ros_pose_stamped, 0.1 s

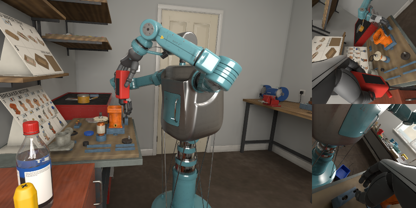R 362 -188 100, 0 0 -100, -26 97 0, 19, tips 16 32 122, 23 66 124, 6 66 124. L 505 259 331, 33 9 -94, -26 97 0, 36, tips 15 -20 124, 21 -71 126, 4 -72 126. Base. Camera 693 963 392, -42 -89 -19, -91 42 3
right_pose: {position: {x: 0.3618, y: -0.1881, z: 0.1004}, orientation: {x: 0.131, y: -0.991, z: 0.001, w: 0.000}}
right_gripper: {position: 0.0190}
right_thumb: {thumb_x: 0.0155, thumb_y: 0.0318, thumb_z: 0.1225}
right_index: {index_x: 0.0231, index_y: 0.0656, index_z: 0.1243}
right_middle: {middle_x: 0.0062, middle_y: 0.0659, middle_z: 0.1240}
left_pose: {position: {x: 0.5045, y: 0.2586, z: 0.3306}, orientation: {x: -0.128, y: 0.976, z: 0.024, w: 0.173}}
left_gripper: {position: 0.0362}
left_thumb: {thumb_x: 0.0147, thumb_y: -0.0203, thumb_z: 0.1242}
left_index: {index_x: 0.0205, index_y: -0.0713, index_z: 0.1256}
left_middle: {middle_x: 0.0043, middle_y: -0.0719, middle_z: 0.1255}
base: {forward: 0.0000, left: 0.0000, turn_left: 0.000}

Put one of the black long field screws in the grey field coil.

right_pose: {position: {x: 0.3614, y: -0.1883, z: 0.0928}, orientation: {x: 0.131, y: -0.991, z: 0.001, w: 0.000}}
right_gripper: {position: 0.0103}
right_thumb: {thumb_x: 0.0170, thumb_y: 0.0428, thumb_z: 0.1197}
right_index: {index_x: 0.0227, index_y: 0.0591, index_z: 0.1235}
right_middle: {middle_x: 0.0062, middle_y: 0.0593, middle_z: 0.1227}
left_pose: {position: {x: 0.5043, y: 0.2583, z: 0.3315}, orientation: {x: -0.128, y: 0.976, z: 0.024, w: 0.174}}
left_gripper: {position: 0.0216}
left_thumb: {thumb_x: 0.0169, thumb_y: -0.0464, thumb_z: 0.1171}
left_index: {index_x: 0.0197, index_y: -0.0534, index_z: 0.1208}
left_middle: {middle_x: 0.0041, middle_y: -0.0630, middle_z: 0.1223}
base: {forward: -0.0001, left: 0.0001, turn_left: 0.000}
